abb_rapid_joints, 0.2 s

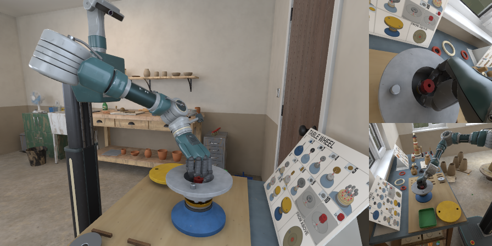R joints 86 47 -112 99 43 -69 102, 587 -225 140, -1 0 -100, 85 -53 0, 24, tips 15 20 125, 15 73 125, 7 43 74, -10 40 66, -21 39 59. Torso joints 797. Base. Camera 701 -738 400, -29 94 -17, 95 30 1
MoveAbsJ [85.9,47.2,-112.3,99.3,42.6,-69.1,102.4], vmax, fine, tool0;
g_MoveTo 23.7;
Set_thumb [15.1,19.7,124.6];
Set_index [15.2,73.5,125.4];
Set_middle [6.5,43.4,73.7];
Set_ring [-10.1,40.1,66.0];
Set_little [-21.4,38.9,59.3];
Set_torso [797.3];
Set_base [0.0,0.0,0.0];

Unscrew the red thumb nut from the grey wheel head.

MoveAbsJ [83.9,39.0,-108.4,91.4,51.6,-87.6,123.4], vmax, fine, tool0;
g_MoveTo 24.1;
Set_thumb [15.3,19.7,124.6];
Set_index [14.9,73.6,125.4];
Set_middle [6.5,43.4,73.9];
Set_ring [-10.2,40.2,65.6];
Set_little [-21.2,38.9,59.2];
Set_torso [794.1];
Set_base [0.1,0.0,0.0];
